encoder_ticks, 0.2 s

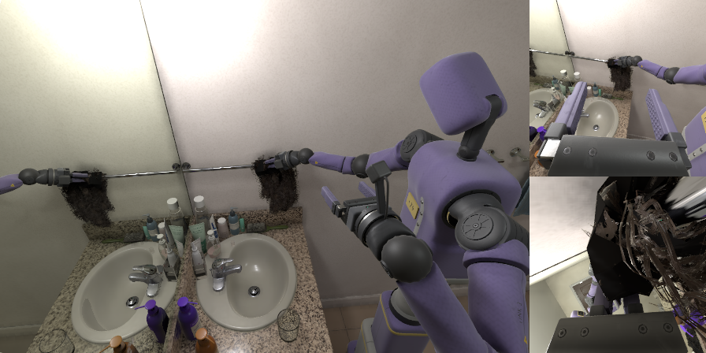R joints 26 40 5 57 -146 26 -83, 473 -481 1256, 83 -36 -42, -33 29 -90, 10. L joints 38 63 0 124 -52 55 -28, 293 116 1576, 29 -95 -7, -95 -29 -8, 68. Torso joints 719. Camera 409 561 1923, 7 -82 -57, -100 -5 -5
2342,2498,2105,2696,383,2344,1098,10,2477,2764,2050,3461,1460,2675,1726,68,719

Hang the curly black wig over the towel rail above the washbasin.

2370,2502,2115,2678,400,2394,1127,5,2478,2764,2048,3461,1460,2674,1727,68,719
